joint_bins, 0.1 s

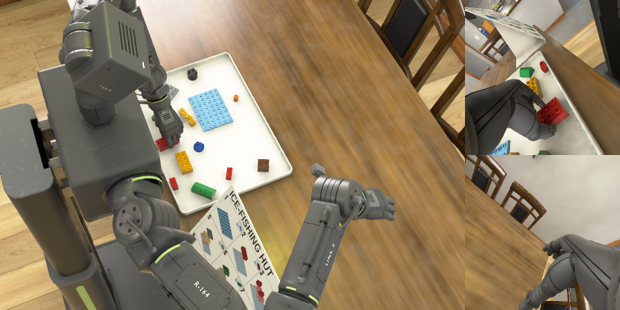R joints 123 74 -112 121 75 -69 50, 490 -296 1196, 0 0 -100, 100 0 0, 81, tips 13 -10 103, 18 89 104, 3 90 105, -11 90 102, -24 88 86. L joints 60 67 -133 111 63 1 -31, 229 236 784, 0 0 -100, -18 98 -1, 18, tips 13 -17 105, 13 -60 106, 5 -37 63, -8 -34 56, -18 -33 50. Torso joints 836. Base. Camera 21 -676 2377, 20 44 -88, 93 -36 3

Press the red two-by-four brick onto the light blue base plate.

128 128 128 128 128 128 128 255 128 128 128 128 128 128 128 128 128 128 128 128 128 128 128 128 128 129 128 128 128 128 8 128 128 128 128 128 128 128 128 128 128 128 128 128 128 128 128 128 128 128
